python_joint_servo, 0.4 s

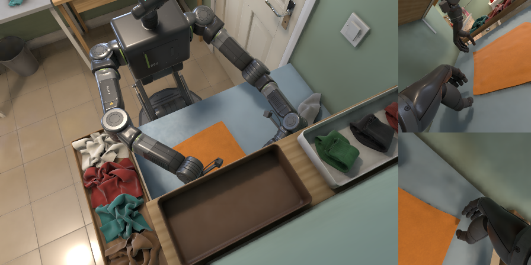R joints 102 12 -94 46 -99 71 -144, 699 -101 54, -23 0 -97, 97 1 -23, 41, tips 15 19 124, 21 75 125, 4 75 125, -12 75 122, -28 77 110. L joints 78 22 -37 46 90 -78 -61, 684 157 56, 10 -27 -96, -33 90 -29, 41, tips 15 -19 124, 21 -75 125, 4 -75 125, -12 -75 122, -28 -77 109. Torso joints 193. Base. Camera 846 -160 1043, -37 15 -92, 45 89 -3
right.servo_j([1.789, 0.204, -1.635, 0.801, -1.727, 1.240, -2.514])
right.gripper.move(0.041)
right.move_thumb(0.015, 0.019, 0.124)
right.move_index(0.021, 0.075, 0.125)
right.move_middle(0.004, 0.075, 0.125)
right.move_ring(-0.012, 0.075, 0.122)
right.move_little(-0.028, 0.077, 0.110)
left.servo_j([1.362, 0.388, -0.642, 0.803, 1.576, -1.356, -1.065])
left.gripper.move(0.041)
left.move_thumb(0.015, -0.019, 0.124)
left.move_index(0.021, -0.075, 0.125)
left.move_middle(0.004, -0.075, 0.125)
left.move_ring(-0.012, -0.075, 0.122)
left.move_little(-0.028, -0.077, 0.109)
torso.move(0.193)
base.move(0.000, 0.000, 0.000)

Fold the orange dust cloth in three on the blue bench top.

right.servo_j([1.856, 0.382, -1.660, 1.166, -1.814, 1.225, -2.304])
right.gripper.move(0.043)
right.move_thumb(0.015, 0.018, 0.124)
right.move_middle(0.004, 0.076, 0.125)
right.move_ring(-0.012, 0.076, 0.122)
right.move_little(-0.028, 0.078, 0.110)
left.servo_j([1.326, 0.532, -0.725, 1.176, 1.469, -1.273, -0.627])
left.gripper.move(0.042)
left.move_thumb(0.015, -0.018, 0.124)
left.move_ring(-0.012, -0.076, 0.122)
left.move_little(-0.028, -0.078, 0.109)
